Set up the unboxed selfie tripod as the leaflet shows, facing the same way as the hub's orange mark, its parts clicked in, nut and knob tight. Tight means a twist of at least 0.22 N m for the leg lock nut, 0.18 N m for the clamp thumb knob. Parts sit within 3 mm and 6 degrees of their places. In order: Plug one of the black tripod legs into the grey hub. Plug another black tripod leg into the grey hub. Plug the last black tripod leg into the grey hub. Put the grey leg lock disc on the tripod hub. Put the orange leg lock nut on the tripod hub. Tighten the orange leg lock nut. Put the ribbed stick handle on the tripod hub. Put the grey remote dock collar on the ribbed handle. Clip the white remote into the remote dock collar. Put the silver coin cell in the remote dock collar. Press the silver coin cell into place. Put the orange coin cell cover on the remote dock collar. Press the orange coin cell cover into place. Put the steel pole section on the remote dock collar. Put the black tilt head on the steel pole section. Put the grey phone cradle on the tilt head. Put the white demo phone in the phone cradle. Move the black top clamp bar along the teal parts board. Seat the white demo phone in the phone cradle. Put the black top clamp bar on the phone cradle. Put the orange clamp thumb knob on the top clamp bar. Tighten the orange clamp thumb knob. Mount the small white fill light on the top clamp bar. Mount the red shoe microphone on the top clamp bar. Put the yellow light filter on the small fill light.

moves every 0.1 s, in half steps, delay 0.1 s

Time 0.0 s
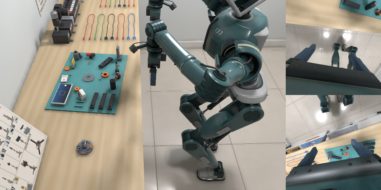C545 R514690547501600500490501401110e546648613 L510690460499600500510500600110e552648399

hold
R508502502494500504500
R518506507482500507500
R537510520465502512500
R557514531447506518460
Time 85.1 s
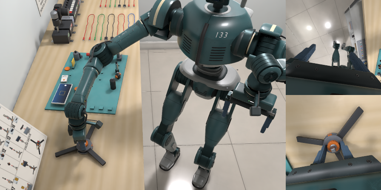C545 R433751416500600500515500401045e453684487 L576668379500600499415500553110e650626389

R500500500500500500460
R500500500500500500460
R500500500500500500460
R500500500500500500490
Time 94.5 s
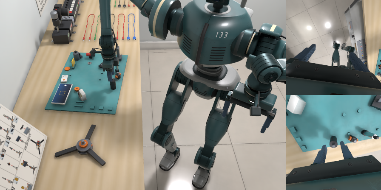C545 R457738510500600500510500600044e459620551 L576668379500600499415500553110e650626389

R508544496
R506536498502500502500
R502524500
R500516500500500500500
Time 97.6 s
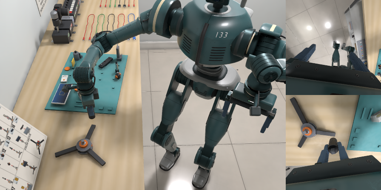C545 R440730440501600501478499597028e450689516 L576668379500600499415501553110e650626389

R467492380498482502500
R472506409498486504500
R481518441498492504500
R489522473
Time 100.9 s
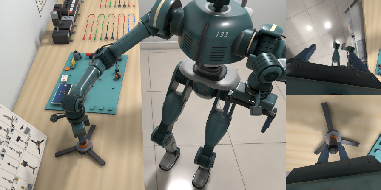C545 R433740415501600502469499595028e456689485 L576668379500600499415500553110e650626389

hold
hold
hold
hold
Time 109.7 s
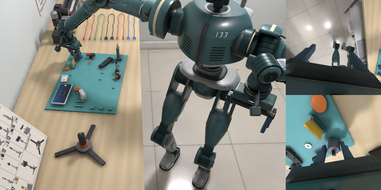C545 R399750573512597523410501544045e452653554 L576668379500600499415500553110e650626389

R498500498500500500460
R500500500500500500464
hold
R500500500
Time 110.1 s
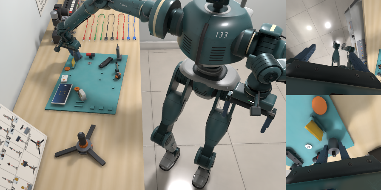C545 R398750572512597523410501544032e452653554 L576668379500600499415500553110e650626389

hold
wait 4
R500490500
R500478498
R495462488496502502500
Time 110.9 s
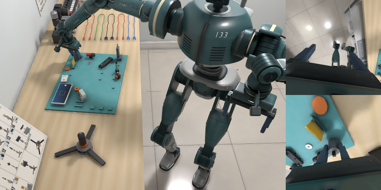C545 R398750572512597523410501544032e452653554 L576668379500600499415501553110e650626389

R489450473490506502500
R480444445482512501500
R470444417472518501500
R465444392464522500500
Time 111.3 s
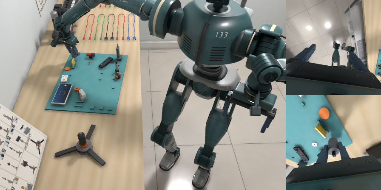C545 R396740566512598516412503548032e453647555 L576668379500600499415501553110e650626389

R465448380462524500500
R472452371464524500500
R482456369466524500500
R490460367470524499500
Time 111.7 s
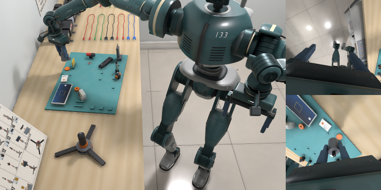C545 R389728541512599487422517560032e453648554 L576668379500600499415501553110e650626389

R496462368474522497500
R504466364478520495500
R512470366480518495500
R518474367484516493500
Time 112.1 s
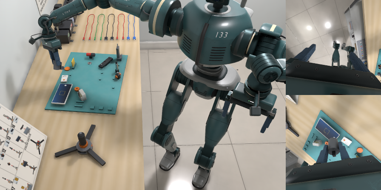C545 R389720513510594467433531567032e452650553 L576668379500600499415501553110e650626389

R524478369488516493500
R530480367492516492500
R536482371494514492500
R542486374498514490500e482540455
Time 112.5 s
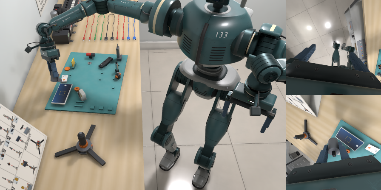C545 R394715484510590458443540572032e450657549 L576668379500600499415501553110e650626389

R546490378504512490500e481542441
R550492378508512490500e479542427
R555498382513512489500e482542415
R559500385519510489500
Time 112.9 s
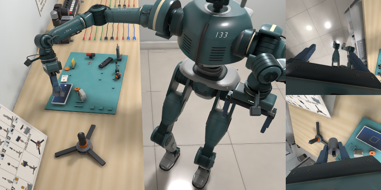C545 R403713458513591460453541578032e446666537 L576668379500600499415501553110e650626389

R563502389525510489500
R569504391533510489500
R573506397539510488500
R574510407543508490500
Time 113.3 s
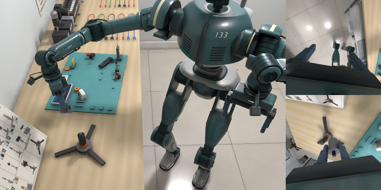C545 R417714434518595476462530588032e443672512 L576668379500600499415501553110e650626389

R570516419542506492500
R555522442536504494500
R536528466524504495500
R517526485512502499500
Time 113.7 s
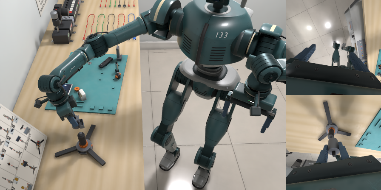C545 R431717417524597504468504595032e450671483 L576668379500600499415501553110e650626389

R504520496
R500510500
hold
R500502500
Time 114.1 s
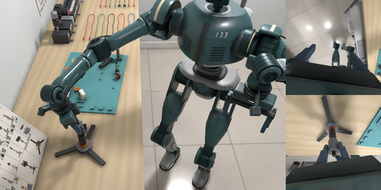C545 R433721415525597509469499595032e452671478 L576668379500600499415501553110e650626389

hold
hold
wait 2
R498502500
R496504500500496498500
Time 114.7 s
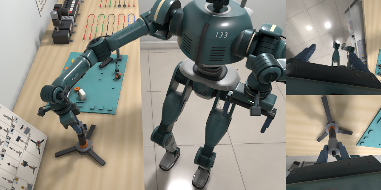C545 R433722415525597509469499595032e452672478 L576668379500600499415500553110e650626389

R494508498500492498500
R498508498
R502510500
R506510502
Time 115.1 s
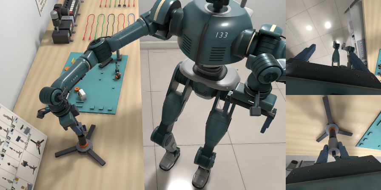C545 R432723415525596510465500594032e453671476 L576668379500600499415500553110e650626389

R506510502
R502510500
R500512500
R498516500
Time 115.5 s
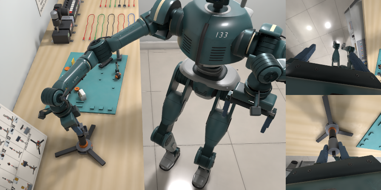C545 R433725415525596509465500594032e453672477 L576668379500600499415500553110e650626389

R500512500
R500508500
R500510500
R500510500500498500500
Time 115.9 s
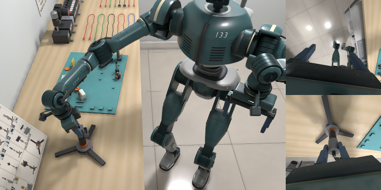C545 R433727415525596509465500594032e454673476 L576668379500600499415500553110e650626389

R500516500
R500520500
R500524500
R500526500
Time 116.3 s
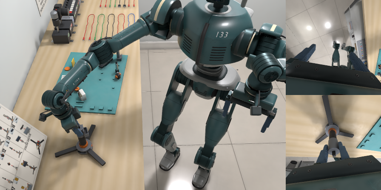C545 R433727415525596509465500594032e454673476 L576668379500600499415500553110e650626389

R498502500
hold
hold
hold
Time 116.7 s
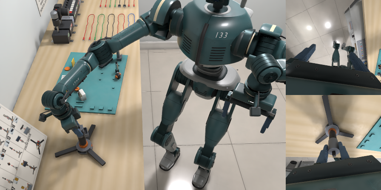C545 R433727415525596510465500594032e454673476 L576668379500600499415500553110e650626389

hold
hold
R500502500500500500514
hold
hold
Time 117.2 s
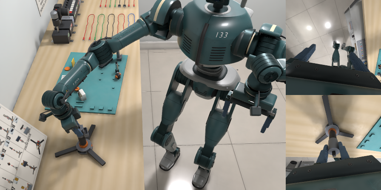C545 R433728415525596510465500594035e454673476 L576668379500600499415500553110e650626389

hold
R500494500
R496486498
R492472498
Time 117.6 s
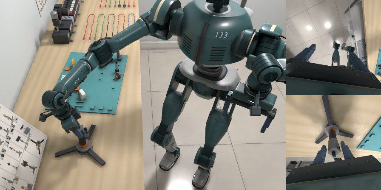C545 R433727415525596510465500594046e454673476 L576668379500600499415500553110e650626389

R488456495
R478446497496496500500
R464442500490488502500
R445446514482476505500
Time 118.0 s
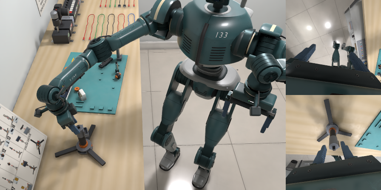C545 R430719414525596509463501593046e453669475 L576668379500600499415500553110e650626389

R424454533472462507500
R417470554466454508500
R418488578463452512500
R428506597465454514500
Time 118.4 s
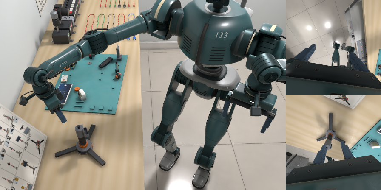C545 R416709421520598496441516580046e448664484 L576668379500600499415500553110e650626389

R439518609469458515500
R451526616473462515500
R460532620477466515500
R467536619479470513500
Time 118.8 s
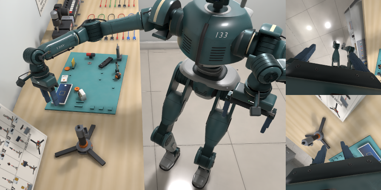C545 R402712444514597478418523552046e442668512 L576668379500600499415500553110e650626389

R470540621481472513500
R474544621483474513500
R478546623485478513500
R480546623485478513500
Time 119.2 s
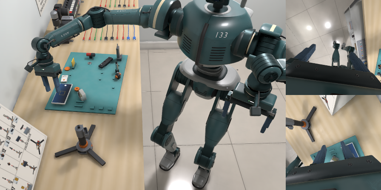C545 R396721469509594467407520530046e446665538 L576668379500600499415500553110e650626389

R484548625487478513500
R486550622487480513500
R486550622489482514500
R488550624489482514500
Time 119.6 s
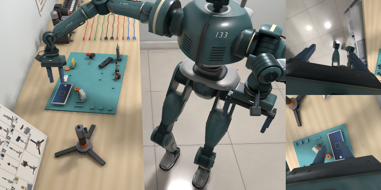C545 R392731495506591459402513514046e451655551 L576668379500600499415500553110e650626389

R490552622489482512500
R493552608491484512500
R496550588494488510500
R497542560496492508500
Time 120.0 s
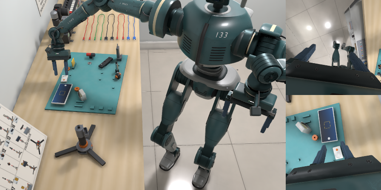C545 R390742521503588452400504501046e452655553 L576668379500600499415500553110e650626389

R499530532
R499518512498498500500
R500508502
hold
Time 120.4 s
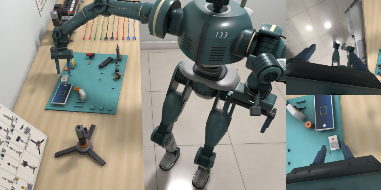C545 R389748529502587450400501497046e451661551 L576668379500600499415500553110e650626389

hold
hold
R500500500
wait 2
R500504500502500502500
R498508500506498502500
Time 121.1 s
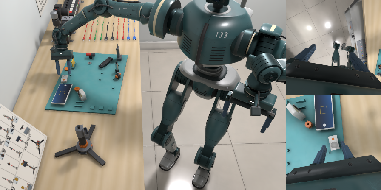C545 R389749529502587450400501497046e451662551 L576668379500600499415500553110e650626389

R498510498510496504500
R498510498
R498510500
R500512500
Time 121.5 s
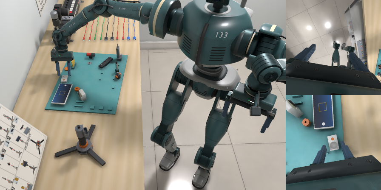C545 R389751529501589454400499495046e451661551 L576668379500600499415500553110e650626389

R500512500
R500512500
R500512500
R500512500
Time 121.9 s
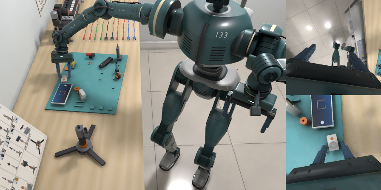C545 R389753529501589454400499495046e451664550 L576668379500600499415500553110e650626389

R500512500
R500510500
R500500500
hold
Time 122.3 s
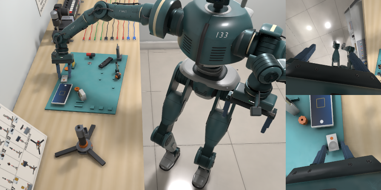C545 R389755529501589454400499495046e451666549 L576668379500600499415500553110e650626389

hold
hold
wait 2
R500496500
R500494498500500500460
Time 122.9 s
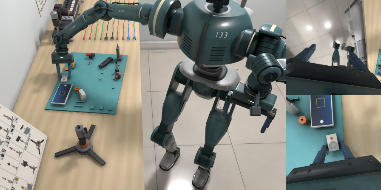C545 R389755529501589454400499495046e451665549 L576668379500600499415500553110e650626389

R500496500500502500460
R500498498500500500460
hold
R500500500
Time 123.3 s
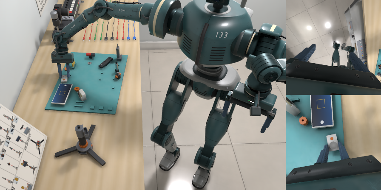C545 R389754529501589454400499495031e451664550 L576668379500600499415500553110e650626389

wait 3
R500490500
R500480498500502500500
R502468490500510498500
R509460480498520494500
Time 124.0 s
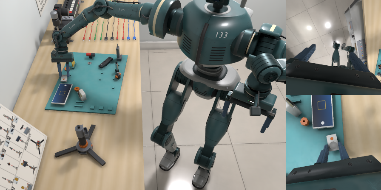C545 R389752529501589454400499496031e451662551 L576668379500600499415501553110e650626389

R518462465496538490500
R524470451497552486500
R529476443495562484500
R531478437493568484500
